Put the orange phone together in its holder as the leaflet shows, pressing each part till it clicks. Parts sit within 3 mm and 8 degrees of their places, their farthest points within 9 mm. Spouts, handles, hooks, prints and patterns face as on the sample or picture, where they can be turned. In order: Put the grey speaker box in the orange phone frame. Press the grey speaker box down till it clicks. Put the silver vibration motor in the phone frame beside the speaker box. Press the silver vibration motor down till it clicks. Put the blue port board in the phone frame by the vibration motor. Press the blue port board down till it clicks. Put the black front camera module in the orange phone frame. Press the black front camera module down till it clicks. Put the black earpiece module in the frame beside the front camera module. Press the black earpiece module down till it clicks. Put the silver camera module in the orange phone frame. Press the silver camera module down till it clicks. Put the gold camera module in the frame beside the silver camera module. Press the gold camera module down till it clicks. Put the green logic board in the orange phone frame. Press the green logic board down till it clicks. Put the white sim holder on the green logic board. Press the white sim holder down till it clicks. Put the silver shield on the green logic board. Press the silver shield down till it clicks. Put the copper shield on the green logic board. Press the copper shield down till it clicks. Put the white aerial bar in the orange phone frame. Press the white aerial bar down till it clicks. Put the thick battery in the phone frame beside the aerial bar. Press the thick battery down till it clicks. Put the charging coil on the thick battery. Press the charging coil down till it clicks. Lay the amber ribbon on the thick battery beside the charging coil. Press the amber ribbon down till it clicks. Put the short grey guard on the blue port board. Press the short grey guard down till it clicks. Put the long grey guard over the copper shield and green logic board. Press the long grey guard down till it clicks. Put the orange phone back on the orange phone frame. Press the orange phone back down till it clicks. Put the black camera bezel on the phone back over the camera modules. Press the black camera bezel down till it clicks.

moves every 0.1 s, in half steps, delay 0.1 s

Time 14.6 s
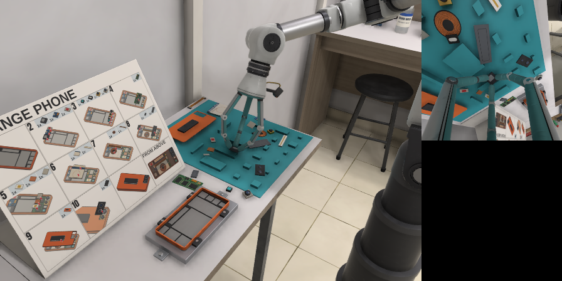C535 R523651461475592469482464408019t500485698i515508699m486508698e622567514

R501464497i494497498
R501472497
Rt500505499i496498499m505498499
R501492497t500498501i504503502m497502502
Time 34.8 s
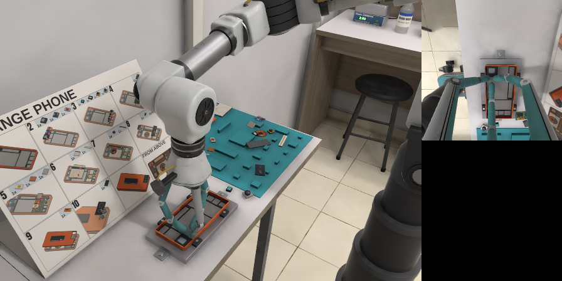C535 R492649381500600500460500592009t500489699i509505699m491505699e538556455

R481496469
R486502476
R493508486
R498520494
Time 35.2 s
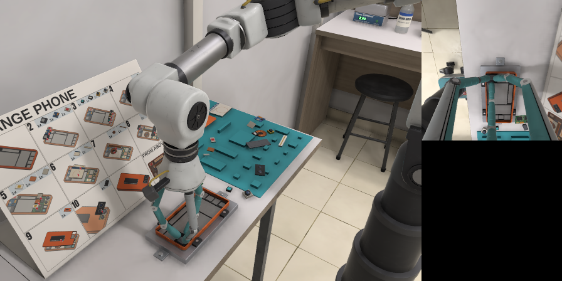C535 R489648377500600500460500592009t500489699i509505699m491505699e537556450

R499528498
R502534499
R500542500t500500501
R500544500
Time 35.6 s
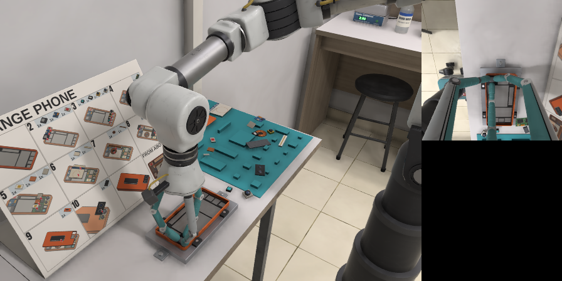C535 R489650377500600500460500592009t500490698i509506698m490506698e537557449

Ri500499502m500499502
Ri500498502
Rt500498502m500498502
Rm500497503
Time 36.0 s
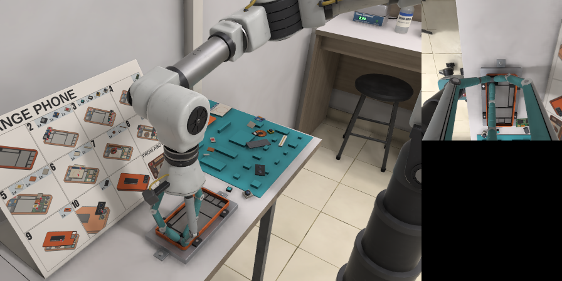C535 R489650377500600499460501592009t500490698i509507698m490507698e537557449

Ri501497503
R498530501t500497503
R500504500i501497503
R500472500
R502436499m500498502
